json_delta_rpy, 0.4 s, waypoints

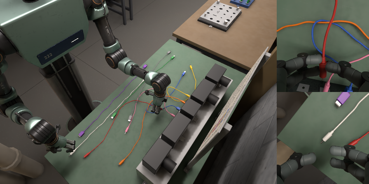R 331 -280 88, 0 0 -100, 64 76 0, 21, tips 0 -20 130, 12 18 130, -12 19 131. L 523 218 62, 4 -2 -100, -23 97 -3, 5, tips 0 12 128, 12 -9 130, -12 -11 130. Base. Camera 786 -222 954, -39 41 -82, 74 67 -2

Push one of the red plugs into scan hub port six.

{"right": {"position": {"x": 0.9, "y": 0.6, "z": -0.1}, "rotation": {"roll": -0.1, "pitch": -0.1, "yaw": 0.6}, "thumb": {"thumb_x": 0.0, "thumb_y": -0.4, "thumb_z": 0.4}, "index": {"index_x": 0.0, "index_y": -0.2, "index_z": 0.2}, "middle": {"middle_x": 0.0, "middle_y": -1.0, "middle_z": 0.3}}, "left": {"position": {"x": 53.1, "y": -27.7, "z": -31.9}, "rotation": {"roll": 0.4, "pitch": -0.5, "yaw": -12.5}, "grip": 0.00, "thumb": {"thumb_x": 0.0, "thumb_y": -11.7, "thumb_z": -7.5}, "index": {"index_x": 0.0, "index_y": 10.1, "index_z": -6.0}, "middle": {"middle_x": 0.0, "middle_y": 11.0, "middle_z": -6.3}}, "base": {"forward": 0.2, "left": 0.0, "turn_left": 0.0}}
